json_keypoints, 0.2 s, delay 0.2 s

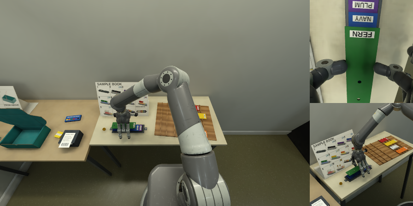R 502 380 63, 0 0 -100, -100 -1 0, 46, tips 0 -37 160, 30 95 176, 0 32 161, -30 96 176. Base. Camera 17 157 901, 65 0 -76, 1 -100 0
{"arm": {"points": [502.0, 379.7, 182.5, 534.5, 380.1, 62.4, 468.6, 379.8, 62.7], "thumb": [0.0, -37.1, 160.1], "index": [30.3, 94.9, 175.9], "middle": [0.0, 32.1, 160.6], "ring": [-30.3, 95.8, 175.8]}, "base": [0.0, 0.0, 0.000]}

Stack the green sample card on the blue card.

{"arm": {"points": [502.4, 379.7, 171.1, 527.5, 380.1, 51.0, 476.3, 379.9, 51.2], "thumb": [0.0, -31.7, 157.7], "index": [30.3, 95.1, 175.9], "middle": [0.0, 24.1, 157.8], "ring": [-30.3, 95.5, 175.9]}, "base": [0.1, 0.0, 0.000]}
